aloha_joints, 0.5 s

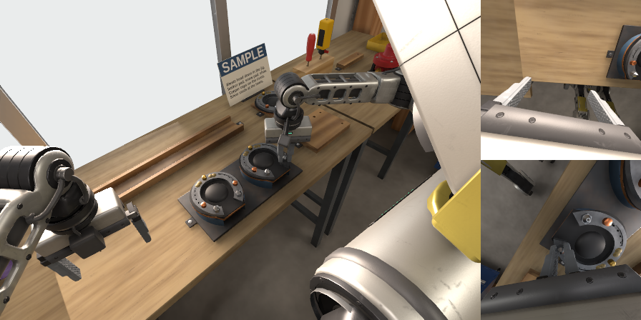R joints 74 33 -76 104 -102 98 102, 426 -111 69, 0 0 -100, 56 83 0, 13. L joints 98 78 -85 117 -83 100 -142, 361 343 167, 0 0 -100, -3 -100 0, 110. Torso joints 405. Base. Camera 62 246 582, 60 -35 -72, -56 -83 -6
[1.710, 1.358, -1.491, 2.038, -1.443, 1.754, -2.480, 1.00, 1.289, 0.578, -1.322, 1.808, -1.779, 1.714, 1.776, 0.12, 0.405, 0.000, 0.000, 0.000]

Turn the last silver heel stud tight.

[1.710, 1.358, -1.491, 2.039, -1.443, 1.754, -2.480, 1.00, 1.231, 0.564, -1.249, 1.807, -1.820, 1.764, 2.786, 0.00, 0.405, 0.000, 0.000, 0.000]
